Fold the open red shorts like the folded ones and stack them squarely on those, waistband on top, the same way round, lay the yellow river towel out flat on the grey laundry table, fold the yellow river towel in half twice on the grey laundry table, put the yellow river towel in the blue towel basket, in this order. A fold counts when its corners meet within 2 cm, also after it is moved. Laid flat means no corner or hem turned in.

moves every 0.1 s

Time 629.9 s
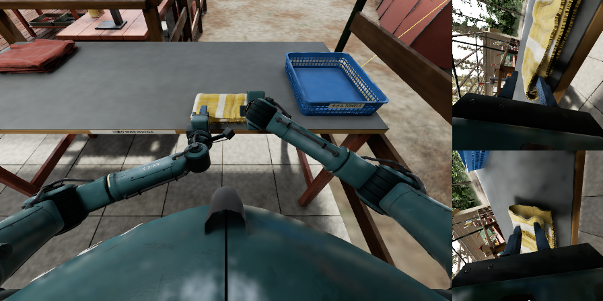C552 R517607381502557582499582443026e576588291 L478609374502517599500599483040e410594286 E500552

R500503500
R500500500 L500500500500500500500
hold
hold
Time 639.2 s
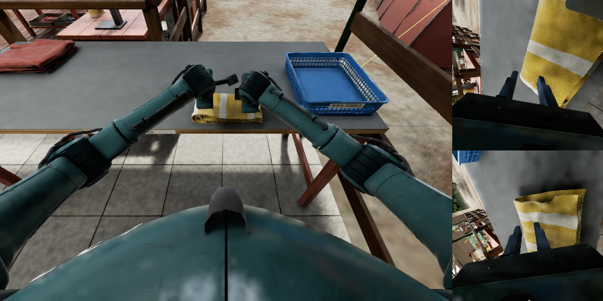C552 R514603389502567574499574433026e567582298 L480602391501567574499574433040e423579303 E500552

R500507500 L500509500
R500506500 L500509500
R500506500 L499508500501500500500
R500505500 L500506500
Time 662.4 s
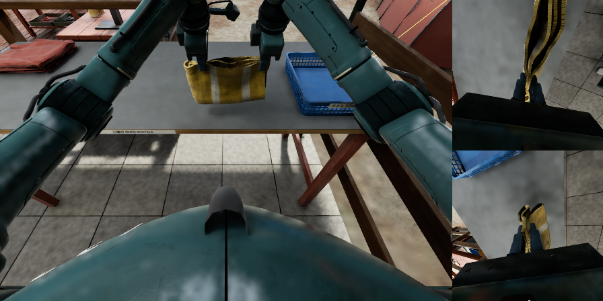C552 R522570381501593538499538407010e565555310 L479571381500593537499537407009e432555314 E500552

hold
R500501500499500500500
hold
hold
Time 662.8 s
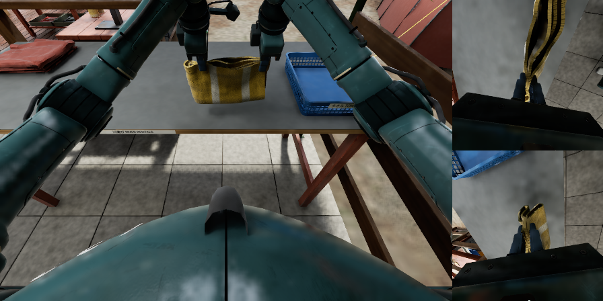C552 R522570381501593537499537407010e565555310 L479571381500593537499537407009e432555314 E500552

hold
hold
R501498498500502500500 L501499500500501500500
R502497496500503500500 L501498501500503500500
R502497495500504500500 L502496501500504500500
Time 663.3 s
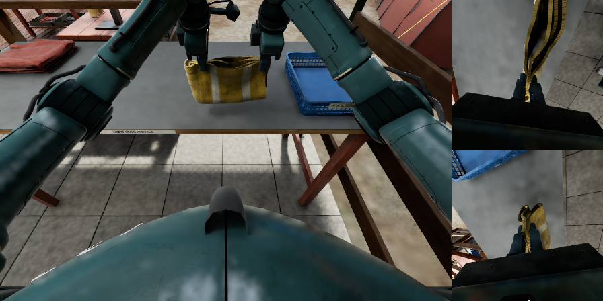C552 R522569381502593538497538407010e565555310 L479571381501593538497538407009e432555314 E500552

R502497494499505500500 L502496501500505499500
R501497493499506501500 L503496500500505499500
R501496493500506501500 L502496500500505500500
R502496493500506500500e505498499 L503495501500506500500
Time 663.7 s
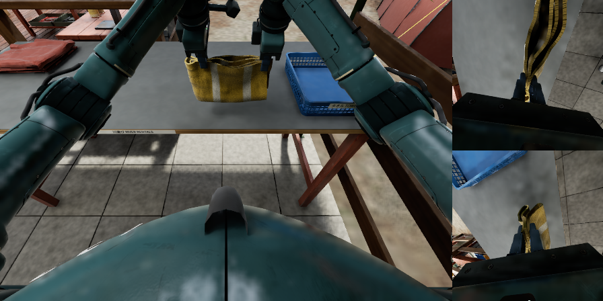C552 R523568378504593537489538408010e566556310 L480569382504593538491538408009e432554314 E500552

R502495492500506500500e507493500 L503496501500507500500
R502494492500506500500e506494500 L503495501500507500500
R502495491500507500500e506496499 L503495501501507500500
R502495491500508500500e503496500 L504495502501507500500
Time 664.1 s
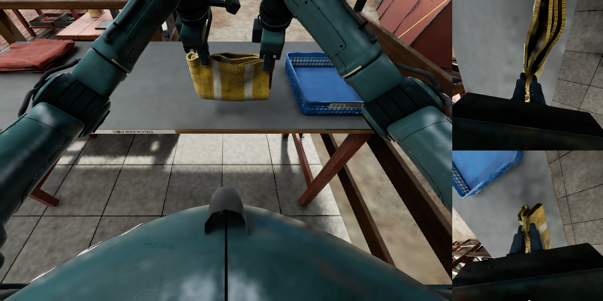C552 R524566374508592537481538409010e568553310 L482567382508592538482538409009e432553314 E500552

R502494491500508500500e504494500 L504495502500508500500
R501494491500508500500e504493500 L505494501500508500500
R501494490500508500500e504493500 L505494501501508500500
R501494490500508500500e503494500 L505494502501508500500
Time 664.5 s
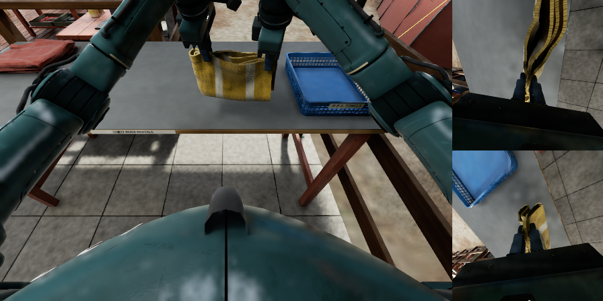C552 R524564370512592537471539412010e570551310 L484565383512592537472539412009e432551314 E500552

R501494490500508500500e503494500 L505494502501509500500
R501493490500509500500e503492500 L506493501501509500500
R501493490500509500500e505488500 L506493501501509500500
R500493490501509500500e506484500 L506494501500509500500
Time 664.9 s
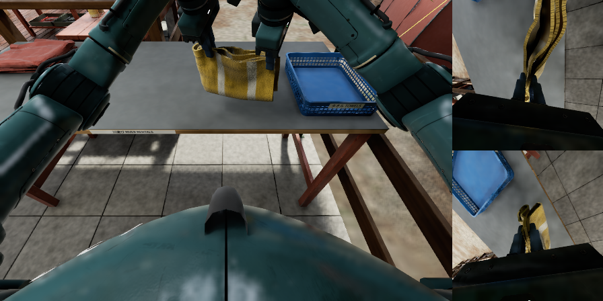C552 R525561366517592535461539416010e571547310 L486562384517592536461540417009e433549315 E500552

R500494490501509500500e506482500 L506495501500509500500
R500495490500509500500e506484499 L506495502501509500500
R500496490500509500500e505485499 L507496501501509500500
R500497490500509500500e504486499 L507497501501509500500e502496500
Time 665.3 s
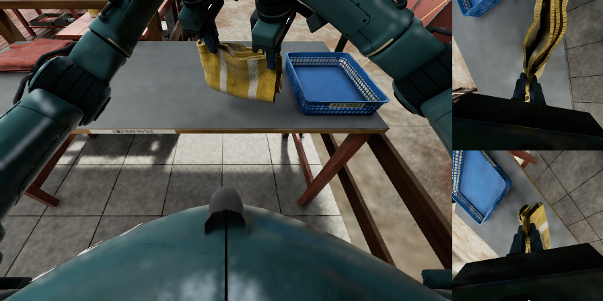C552 R525559362522592533451540422010e573540310 L489560384522592534451540423009e435547315 E500552

R500498490500509500500e503487499 L507498501501509499500e502496501
R500499491500509500500e502488499 L507499501500509499500
R499498491501508500500e502489499 L507498501500508500500
R499499491501508500500e501489499 L507499500501508500500
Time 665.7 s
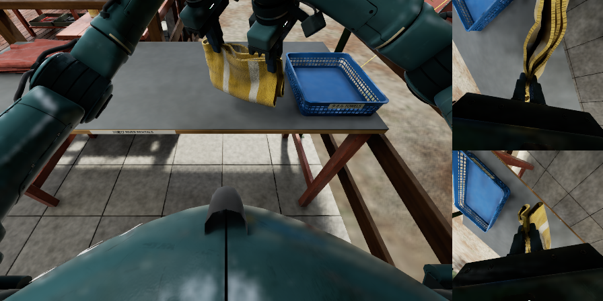C552 R525559357526591531442540429010e574535310 L492560384526591531442541429009e436545315 E500552

R499500491500508500500e500489499 L507500500501508500500
R499500492500508500500e500491499 L507501500500508500500
R499499492500508500500e500492499 L507499500500508500500
R499499492500508500500e497491500 L506499500501508499500
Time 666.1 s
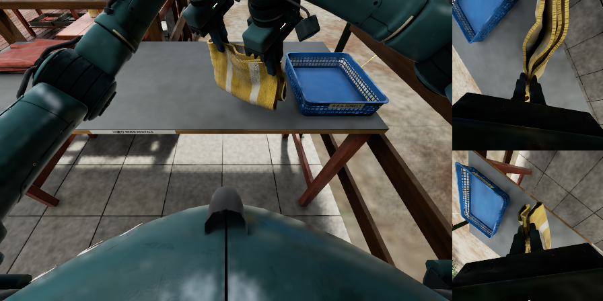C552 R524559354529591528434541437010e574530309 L495560384530591528434541437009e438544315 E500552

R498500493500507500500e499492499 L506500500501507499500
R498500494501507500500e499492499 L506501500500507500500
R499500493501507500500e499492499 L507500499500507500500
R499499494500506500500e499493499 L506499499501506500500
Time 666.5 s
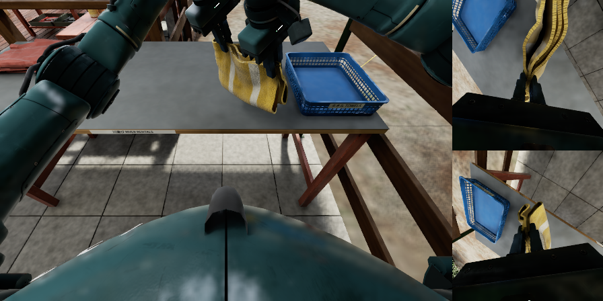C552 R524559351532591526429541443010e574527309 L497560384533591526429542443009e440543315 E500552

R499499495500506500500e496492500 L505499500501505500500
R499500495500506500500e496492500 L505500500501505500500
R499500495500505500500e499494499 L505500500500505500500
R499500496500504500500e499494499 L505500499500505500500
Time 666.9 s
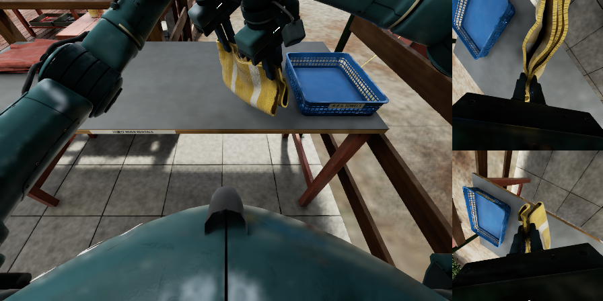C552 R523559349535591523424541449010e573524309 L499560384535591524425542449009e442542315 E500552

R499500497500504500500e498493499 L504500499500504500500
L502500500
hold
L500499500501501500500
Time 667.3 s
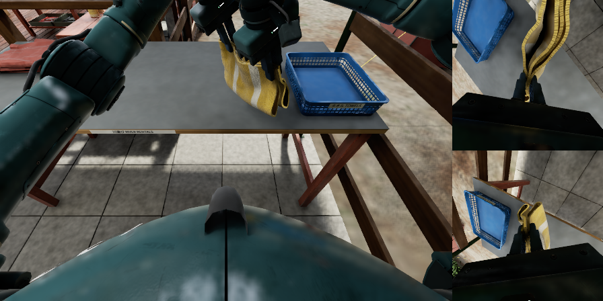C552 R523559348535591521423541452010e572522309 L501560384536591522423542451009e443541315 E500552

hold
hold
hold
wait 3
B501500499
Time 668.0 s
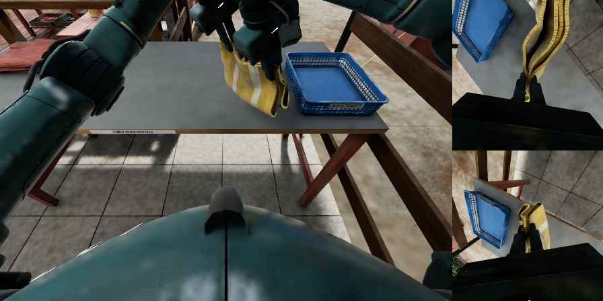C552 R523559348535591522423541452010e572522309 L500560384536591523423543452009e442542315 E500552

B506500494
R500500500 B516500486
B527499476
B537499467
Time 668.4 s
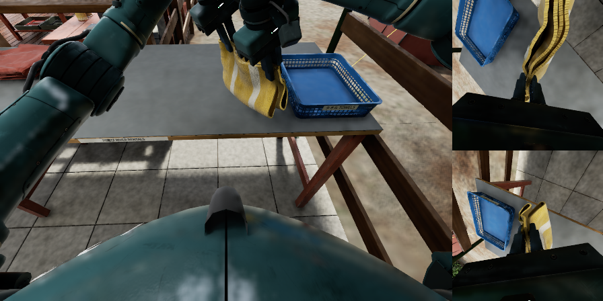C552 R523558348535591522423542452010e572522309 L500559384536590523423543452009e443542316 E500552

B546498458
B554498451
B561497445
B565496441
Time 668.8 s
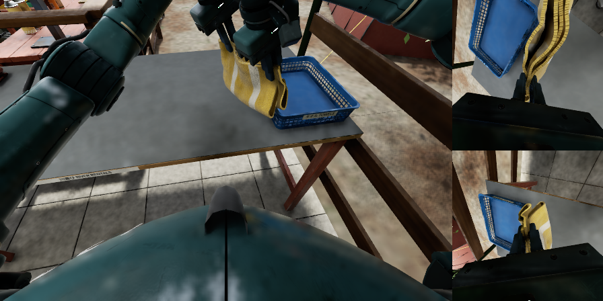C552 R523559348535591522423541452010e571522307 L501560384536590523423543452009e441542311 E500552

B568496438
B569496438
L500500500 B568496438
B566496440
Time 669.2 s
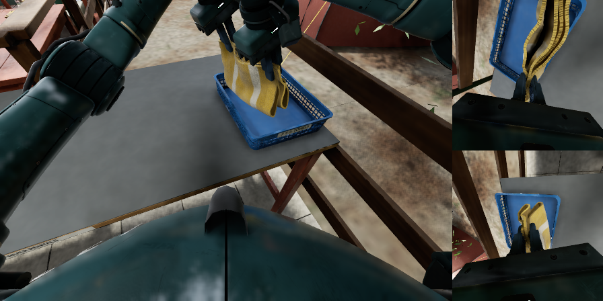C553 R523559348535591521423541452010e570522307 L500560384536591523423542452009e441541310 E500552

B561496444
B556497449
B548498456
B540499464
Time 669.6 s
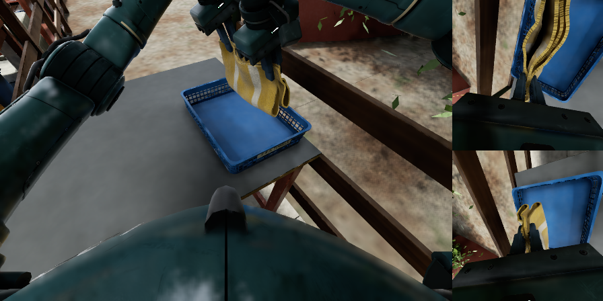C553 R523559348535591521423541452010e571522307 L500560384536591523423542452009e441541312 E500552

B530499472
B520499481
B509500491
hold
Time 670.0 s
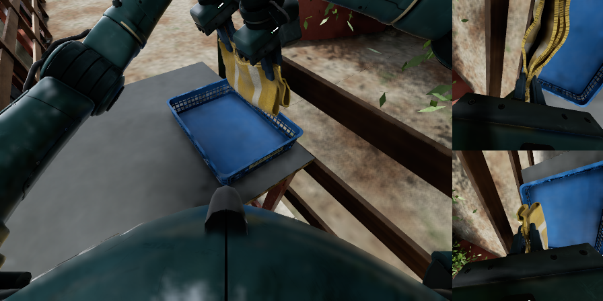C553 R523559348535591521423541452010e572522308 L500560384536591523423542452009e442541315 E500552

hold
hold
hold
hold
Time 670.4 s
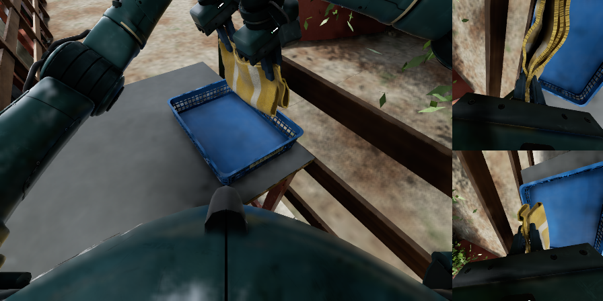C552 R523559348535591522423541452010e572522308 L500560384536591523423543452009e442542315 E500552

hold
hold
hold
hold
